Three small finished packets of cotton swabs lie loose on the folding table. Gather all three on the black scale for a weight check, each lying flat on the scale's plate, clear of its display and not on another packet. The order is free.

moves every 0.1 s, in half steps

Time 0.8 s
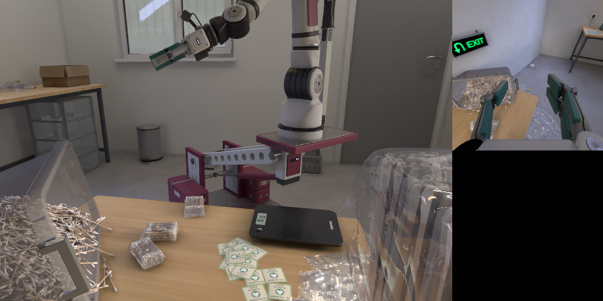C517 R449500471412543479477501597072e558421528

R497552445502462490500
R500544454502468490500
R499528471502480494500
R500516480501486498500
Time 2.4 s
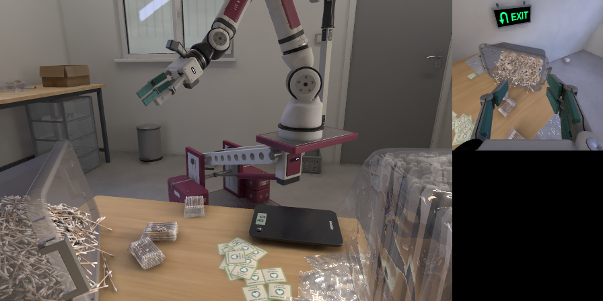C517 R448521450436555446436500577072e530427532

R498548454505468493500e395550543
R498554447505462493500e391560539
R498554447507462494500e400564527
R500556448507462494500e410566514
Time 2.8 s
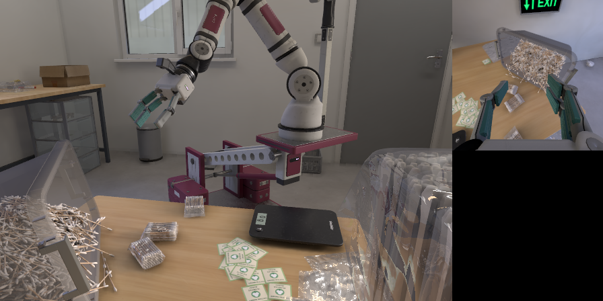C517 R448534438455561434418500557072e508439539

R501554451507462494500e421564502
R500554452509462495500e431562489
R500554452510462496500
R500552454510462496500
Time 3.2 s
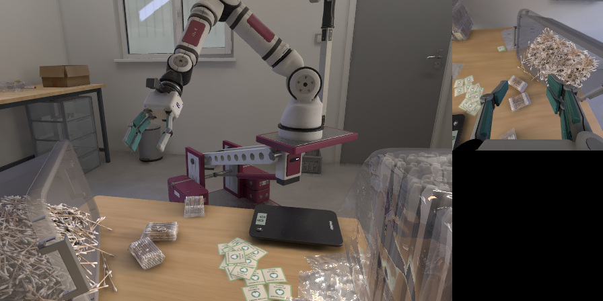C517 R448545428474566429406500534072e493451536

R501550457510462498500e462544450
R502548460509462499500e473538439
R501544461509464499500e480536433
R500544463509464499500e485536427
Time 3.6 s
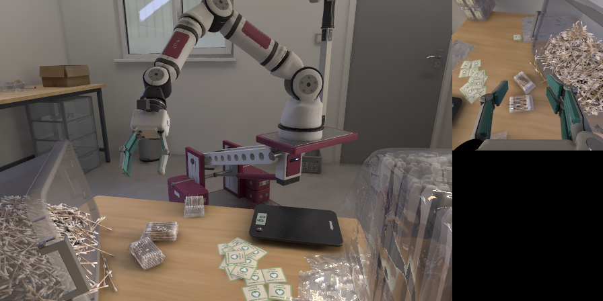C517 R448558418499572430400501503072e486461523

R499542467509464499500e489536424
R500540468510464502500e494538422
R501540472509464504500e498542421
R502538475509462504500e500546422
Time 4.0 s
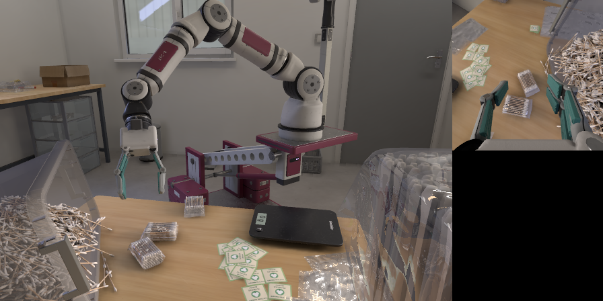C517 R448567411517577438403500474072e485469506

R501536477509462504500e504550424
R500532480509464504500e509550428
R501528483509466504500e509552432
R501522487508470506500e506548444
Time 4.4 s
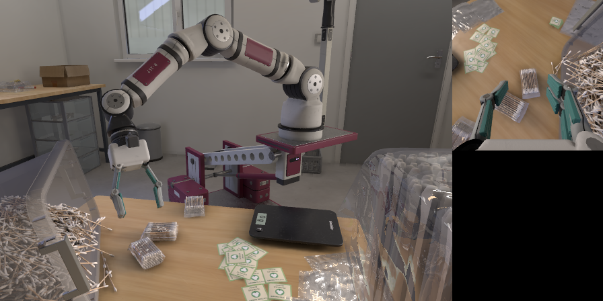C517 R448575406530581450414501449072e486481490

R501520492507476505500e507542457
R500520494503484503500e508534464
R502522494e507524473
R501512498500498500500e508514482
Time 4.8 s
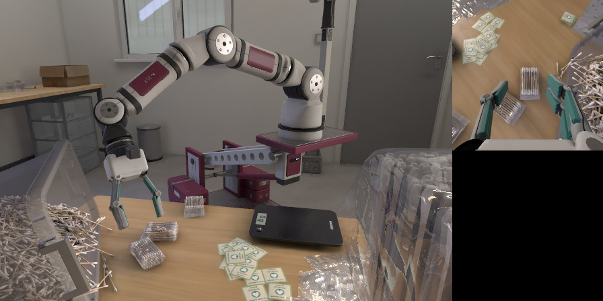C517 R448580405533583455420500441072e488488482

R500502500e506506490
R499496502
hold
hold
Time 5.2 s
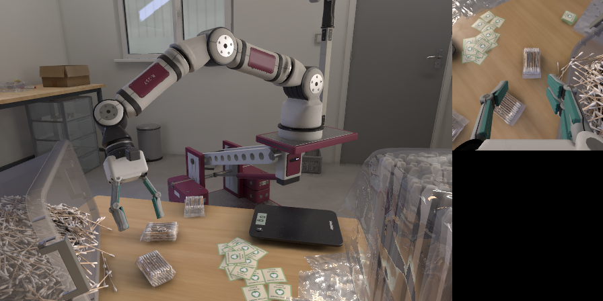C517 R448581405534583455420500440072e488489481

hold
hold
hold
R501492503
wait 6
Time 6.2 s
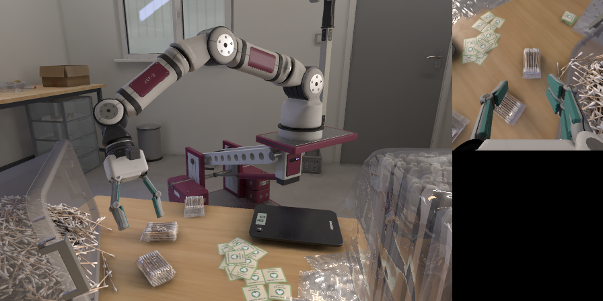C517 R448580405534583455420500440072e488488481

R509494484
R520496463e519510469
R529500445e527518457
R534506438
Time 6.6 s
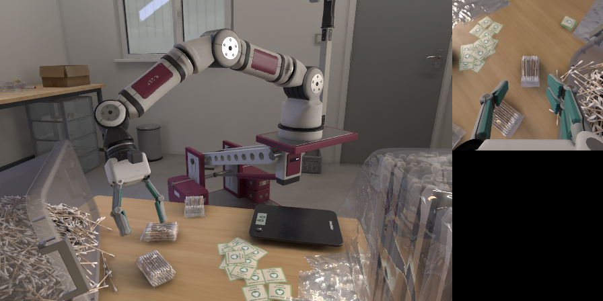C517 R451580397534583455420500440072e492491475

R530522450
R522536462
R514546476
R511546485
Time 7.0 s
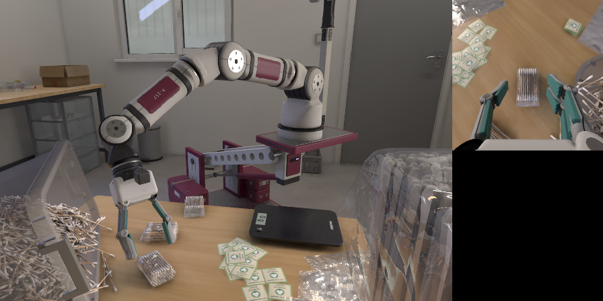C517 R457588388534583456420501440072e494499469

R507536494
R503524497
R503512499
hold
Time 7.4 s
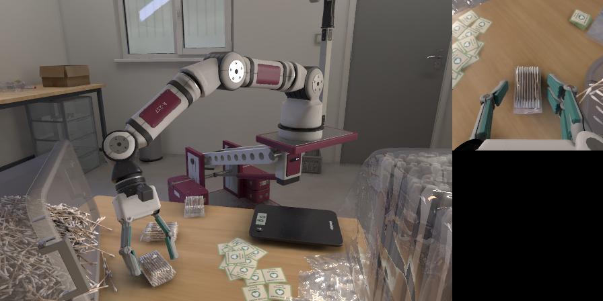C517 R457595387534583455420501440072e494504468

hold
hold
R499494502500500500465
hold
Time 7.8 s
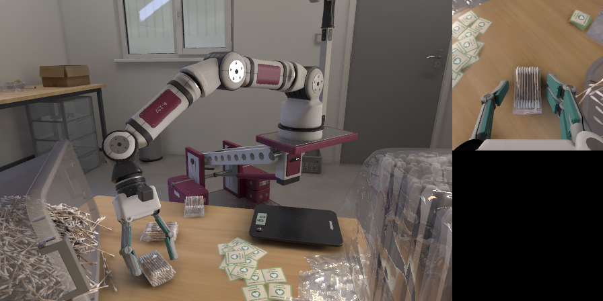C517 R457595387534583455420500440063e494504468

R501496503
hold
hold
hold
R505486504500502500500
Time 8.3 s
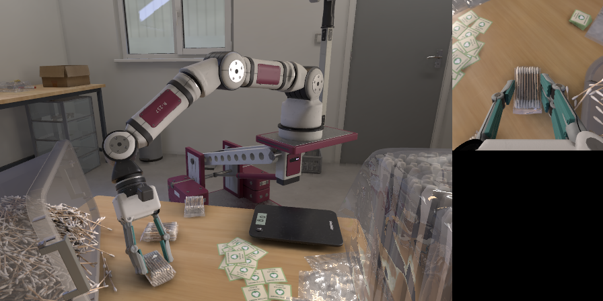C517 R458595387534583455420501441047e494504468

R516466509500504500500
R535452515497508501500
R559454525499514502500
R578462532500520500500e527386529
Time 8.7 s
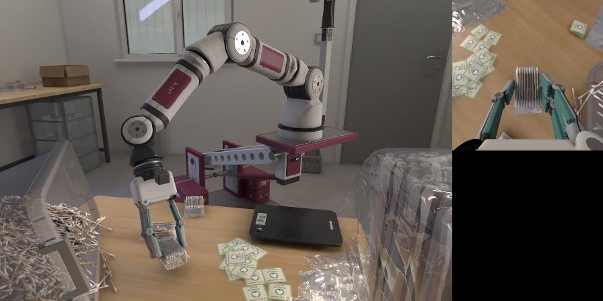C517 R467587390529583452415499448047e498487470

R590472540501522498500e529396534
R594480544501522498500
R601486544501524498500
R598490545501524498500
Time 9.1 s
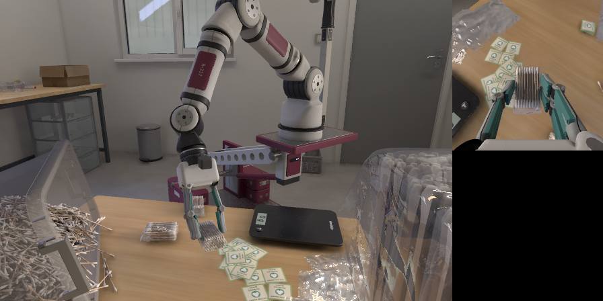C517 R485583398521582447407499462047e504466478

R599494543501524498500
R592494540501522498500
R567498532503516499500
R545502523503510499500
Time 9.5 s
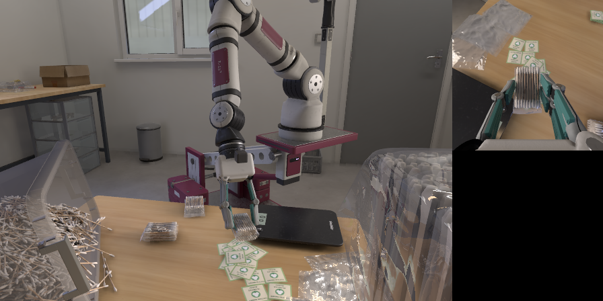C517 R505583406512583446402500479047e499460490

R538500518501508498500e412560576
R534492516498508499500
R537492515497508501500
R557496524500514500500
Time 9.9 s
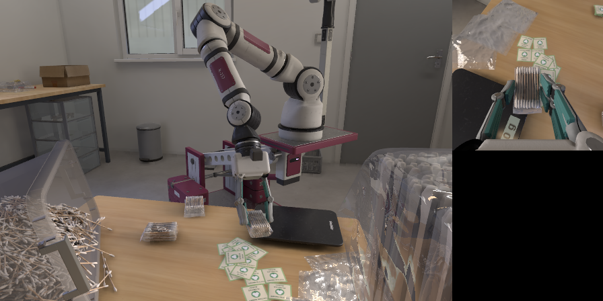C517 R514583410508583445401500485047e484472504

R583496535500520500500
R594496539498524499500
R600498542498526499500e484558470
R599502543500526500500e499554445
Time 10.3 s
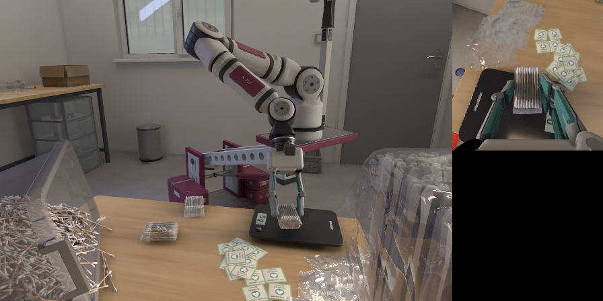C517 R534583419498583444400500504047e479484503

R597508543500524500500e515552424
R590516540500522500500e526552411
R578520532500520500500e533552410
R555524525502514501500e530548428
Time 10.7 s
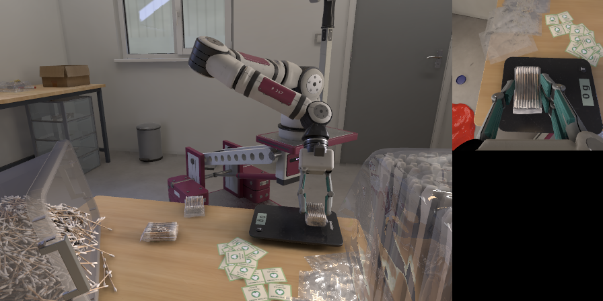C517 R552587426490583445402501519047e483495486

R532526516502508501500e523542451
R516518509
R507510505
R501504503500500500500
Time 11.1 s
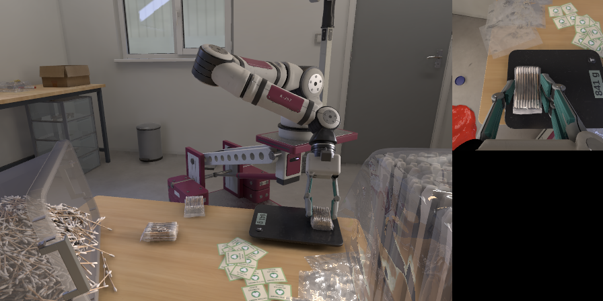C517 R555590428488583445402500522047e486501479

R501504503
hold
hold
R501502503500500500519
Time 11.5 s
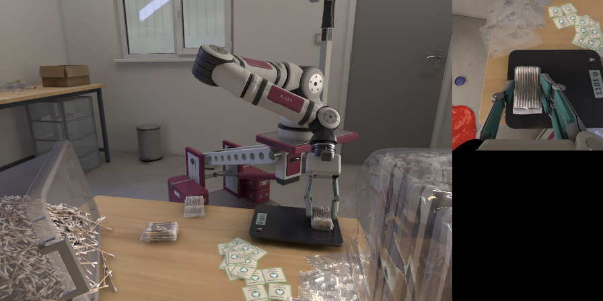C517 R556590428488583445402500522047e486501479

R501500503
hold
R499490502
R499472502
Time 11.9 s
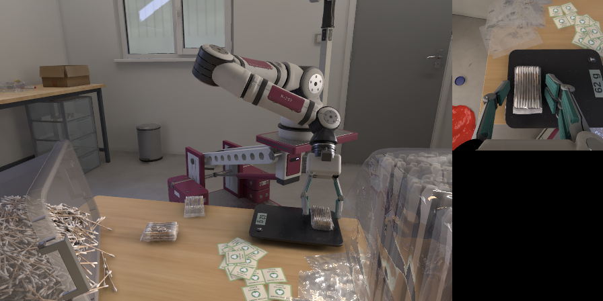C517 R556589428488583445403500522066e486501479

R498454499e501462513
R488446482500504500500e501454518
R475446461500508500500e500452522
R458454439500512500500e500462520
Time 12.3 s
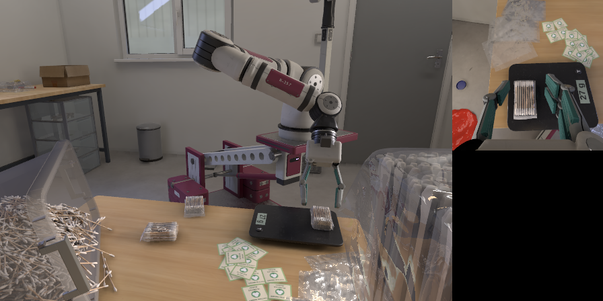C517 R552579422485583446403500526066e486491482

R440468425500516500500e498478514
R426480423500520500500e495492511
R418486431498524499500e494500510
R408494444498526499500e490506513
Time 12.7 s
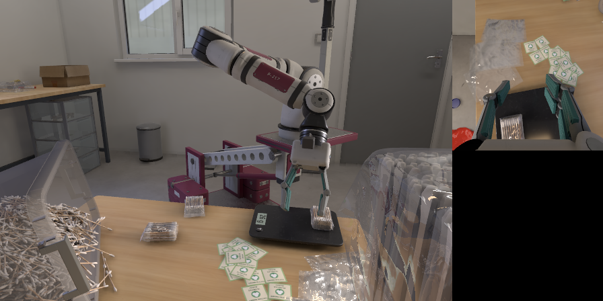C517 R538576407478583449408500539066e486489485

R400498458497528501500e490508513
R395500476499530502500e485508520
R394502495499534502500e484508524
R392502514497536501500e481506531
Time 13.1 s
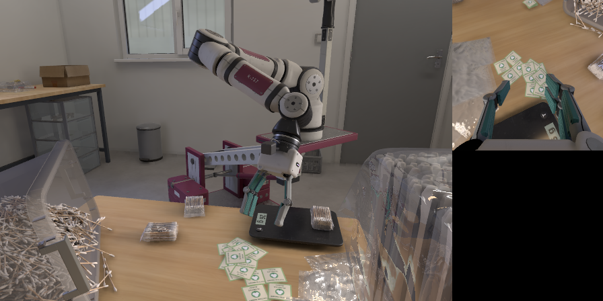C517 R512577401465583456422500562066e483490489

R397502529497536501500e481504535
R402502542499538502500e483500536
R412502550499538502500e483502536
R420500551499538502500e484502532
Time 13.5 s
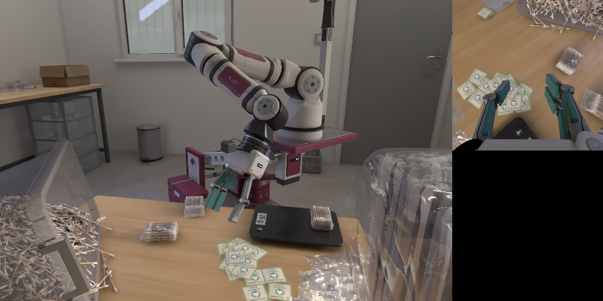C517 R491578410454582467442500582066e478490498

R425502551499538502500e488502528
R427504550499538502500e490502524
R427502545499538502500e492506518
R429502535500538500500e494510510
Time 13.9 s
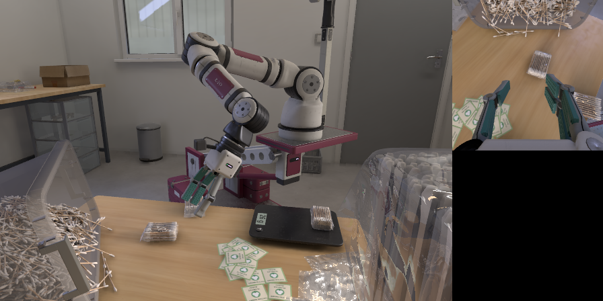C517 R475579420446582481468501595066e476491504

R428504528500538500500e496512505
R429504520501534503500e496514498
R436506512501528503500e497520492
R450506505499522502500
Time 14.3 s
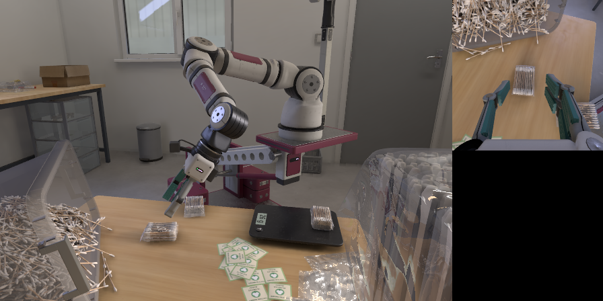C517 R460581423442582495491500600066e475494504

R464506502500516500500
R480502500500508500500
R493498501
hold
hold
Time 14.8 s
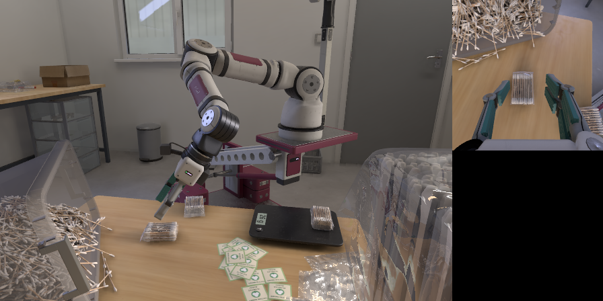C517 R456582423442582498497500600066e475496503

R503508493499500502506
R504522484
R499538487e501530481
R491544496e496540488
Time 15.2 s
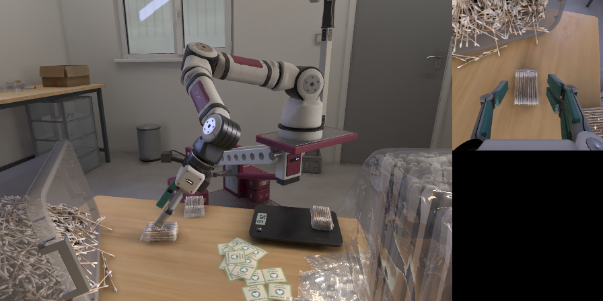C517 R456588421442581498497500600072e475500499

R491540501
R493526501
R497512503
R498500504500502500500
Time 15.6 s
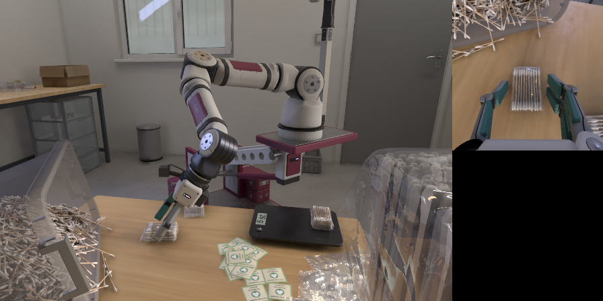C517 R455595420442581498497500600072e475505498

hold
hold
R499496502500500500465
hold
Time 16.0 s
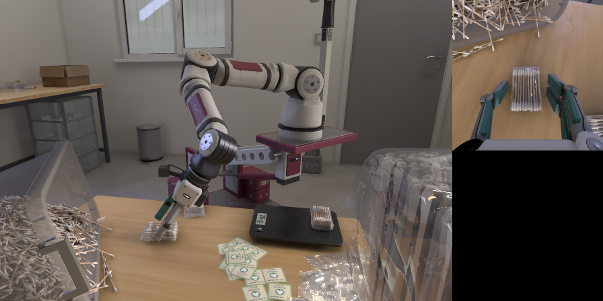C517 R455595421442581499498500600072e475505498

hold
hold
hold
hold
R506486500
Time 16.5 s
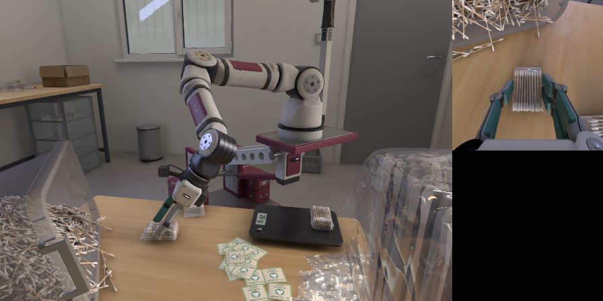C517 R455595421442581499498500600052e475505498

R517466501
R539454501e504476502
R565454499e508478492
R586462497500498500500e515474480
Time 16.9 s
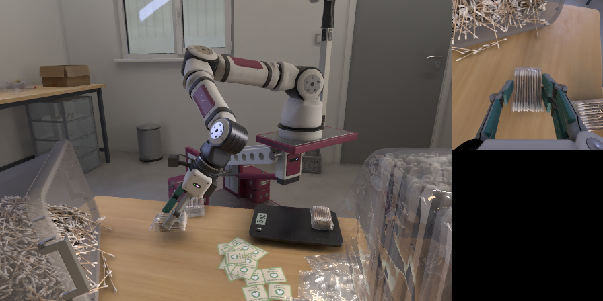C517 R463588420442581498498500600052e476500498

R600470499e519478469
R607480499e521488461
R606486496e524496454
R606492496e528498449
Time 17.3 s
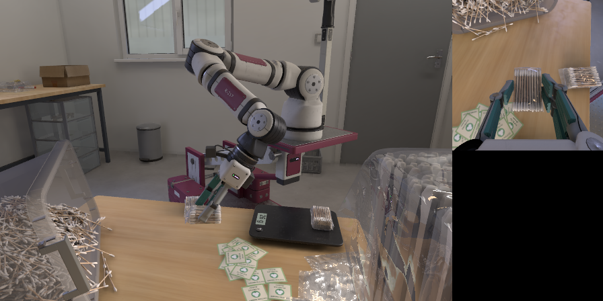C517 R485583420442581498497500600052e480497490

R607494497e528504449
R607494499e531508446
R605498498500498500500e537510442
R603502497e542510440
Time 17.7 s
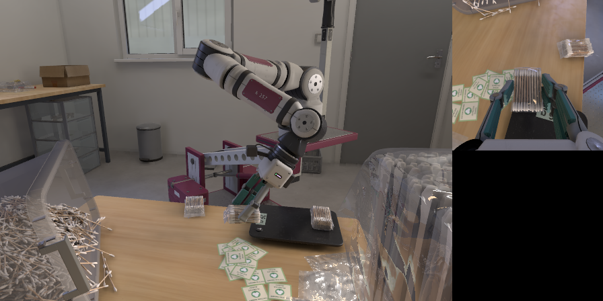C517 R506583419442581498496500600052e487498478

R605506498e548510438
R596510499e559494436
R585516499e560498440
R564520498
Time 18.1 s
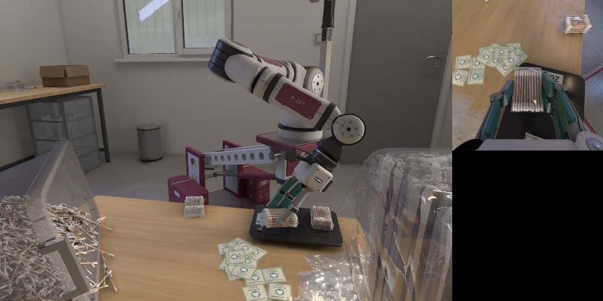C517 R529586418441581497496500600052e499498464

R539524499
R520520500
R508512501
R504502502
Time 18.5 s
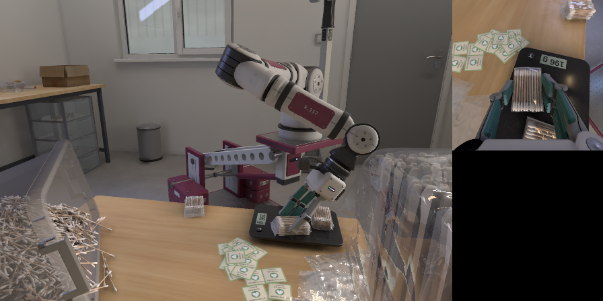C517 R535591418442581498496500600052e503501460

R501500503
R501500503
hold
hold
